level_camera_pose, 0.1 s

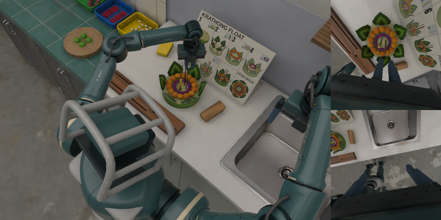R 327 653 321, 0 100 0, 75 0 -66, 110. L 103 968 799, 0 100 0, 100 0 8, 15. Base. Camera 2109, 0 86 51, 100 0 0
R582663330500600500575500434110 L526742450500600500600500508015 B500500500

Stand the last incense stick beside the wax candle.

L532736439500600500600500508015
